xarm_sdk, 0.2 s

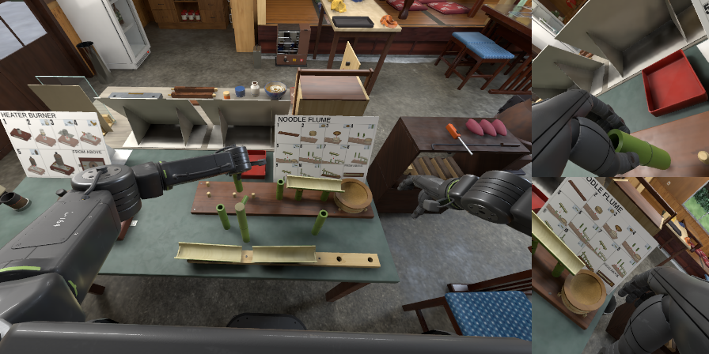R 423 -369 290, 0 0 -100, 100 1 0, 72, tips 13 -3 105, 18 81 106, 3 82 106, -11 82 102, -23 82 89. L 600 121 159, -2 1 -100, -91 -41 1, 19, tips 13 -22 105, 17 -53 105, 3 -54 106, -11 -47 102, -23 -49 91. Base. Camera 128 0 768, 60 2 -80, 3 -100 0
right.set_servo_cartesian([423.3, -369.3, 289.8, 180.0, -0.1, 90.6])
right.set_gripper_position(760)
right.move_thumb(12.8, -3.1, 104.7)
right.move_index(17.7, 81.4, 105.5)
right.move_middle(3.2, 81.9, 105.5)
right.move_ring(-10.6, 82.3, 102.4)
right.move_little(-23.3, 82.0, 88.8)
left.set_servo_cartesian([600.3, 121.3, 159.0, 179.2, 1.1, -65.6])
left.set_gripper_position(204)
left.move_thumb(12.7, -21.5, 104.6)
left.move_index(17.2, -53.0, 105.2)
left.move_middle(3.2, -53.8, 105.6)
left.move_ring(-10.8, -46.9, 102.4)
left.move_little(-23.3, -48.8, 91.5)
base.move(0.0, 0.0, 0.0)

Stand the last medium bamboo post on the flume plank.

right.set_servo_cartesian([423.2, -369.5, 289.5, 180.0, -0.1, 90.6])
right.move_thumb(12.9, -3.3, 104.7)
right.move_index(17.7, 81.8, 105.5)
right.move_middle(3.3, 81.7, 105.5)
right.move_ring(-10.7, 82.2, 102.4)
right.move_little(-23.1, 81.9, 88.8)
left.set_servo_cartesian([604.7, 70.8, 137.9, 179.2, 1.3, -60.6])
left.set_gripper_position(50)
left.move_thumb(13.6, -37.2, 100.6)
left.move_index(16.8, -45.0, 102.6)
left.move_middle(3.6, -47.0, 102.5)
left.move_little(-23.2, -49.4, 91.5)
